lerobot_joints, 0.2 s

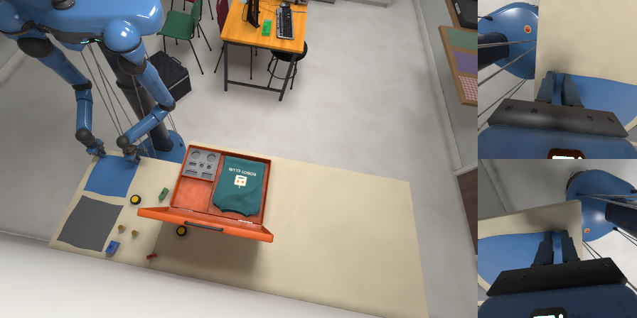R joints -22 -22 109 -1 -85 -68, 285 -134 13, 4 0 -100, -100 0 -4, 20. L joints -32 -19 107 -1 -85 -57, 282 93 13, 4 0 -100, 100 0 4, 20. Torso joints 779. Base. Camera 793 766 1377, -43 -3 -90, -18 98 5
{"right_j1.pos": -22.4, "right_j2.pos": -22.0, "right_j3.pos": 108.5, "right_j4.pos": -0.7, "right_j5.pos": -84.6, "right_j6.pos": -67.6, "right_grip.pos": 21, "left_j1.pos": -32.5, "left_j2.pos": -19.5, "left_j3.pos": 106.7, "left_j4.pos": -1.2, "left_j5.pos": -85.4, "left_j6.pos": -57.4, "left_grip.pos": 22, "t1.pos": 778.6, "forward.pos": 0.0, "left.pos": 0.0, "turn_left.pos": 0.0}

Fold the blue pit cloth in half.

{"right_j1.pos": -22.2, "right_j2.pos": -21.7, "right_j3.pos": 107.8, "right_j4.pos": -0.7, "right_j5.pos": -84.1, "right_j6.pos": -67.8, "right_grip.pos": 18, "left_j1.pos": -32.1, "left_j2.pos": -19.2, "left_j3.pos": 106.1, "left_j4.pos": -1.2, "left_j5.pos": -85.1, "left_j6.pos": -57.8, "left_grip.pos": 18, "t1.pos": 778.3, "forward.pos": 0.1, "left.pos": -0.1, "turn_left.pos": 0.0}
